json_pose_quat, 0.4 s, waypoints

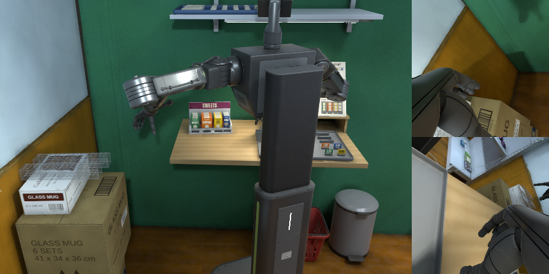R 405 -166 114, 24 15 -96, -47 88 2, 31, tips 13 9 105, 13 69 105, 5 37 62, -8 34 55, -18 33 49. L 342 430 181, 0 0 -100, -90 -43 0, 81, tips 13 10 103, 18 -89 104, 3 -90 105, -11 -90 102, -24 -88 86. Base. Camera -1158 724 802, 86 -33 -40, -36 -93 0
{"right": {"position": [0.405, -0.166, 0.114], "rotation": [0.134, -0.241, 0.960, 0.044], "gripper": 0.031, "thumb": [0.013, 0.009, 0.105], "index": [0.013, 0.069, 0.105], "middle": [0.005, 0.037, 0.062], "ring": [-0.008, 0.034, 0.055], "little": [-0.018, 0.033, 0.049]}, "left": {"position": [0.342, 0.430, 0.181], "rotation": [0.001, 0.845, -0.535, 0.000], "gripper": 0.081, "thumb": [0.013, 0.010, 0.103], "index": [0.018, -0.089, 0.104], "middle": [0.003, -0.090, 0.105], "ring": [-0.011, -0.090, 0.102], "little": [-0.024, -0.088, 0.086]}, "base": [0.000, 0.000, 0.000]}

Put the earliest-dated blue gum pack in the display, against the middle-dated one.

{"right": {"position": [0.268, -0.259, 0.112], "rotation": [0.113, -0.504, 0.854, 0.069], "gripper": 0.032, "little": [-0.018, 0.033, 0.050]}}
